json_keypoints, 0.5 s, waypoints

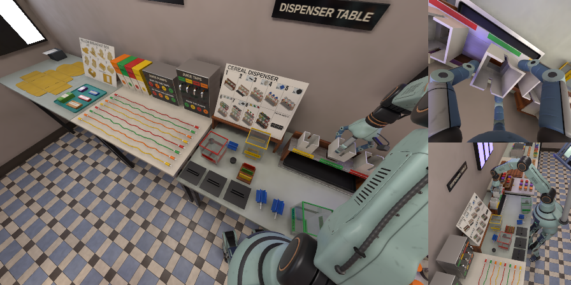R 365 -405 192, 0 0 -100, 52 85 0, 76, tips 0 -47 146, 40 21 146, -40 21 146. Base. Camera 45 205 721, 58 -4 -81, -7 -100 0
{"arm": {"points": [365.5, -404.6, 311.6, 340.2, -445.8, 191.7, 390.6, -363.7, 191.5], "thumb": [0.0, -47.5, 146.4], "index": [40.4, 21.1, 146.3], "middle": [-40.2, 21.0, 146.4]}, "base": [0.0, 0.0, 0.000]}

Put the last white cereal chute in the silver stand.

{"arm": {"points": [368.0, -405.4, 298.6, 347.7, -440.5, 178.6, 389.6, -370.8, 178.7], "thumb": [0.0, -39.2, 145.5], "index": [22.5, 14.8, 143.3], "middle": [-22.3, 14.7, 143.4]}, "base": [-0.2, -0.1, 0.000]}
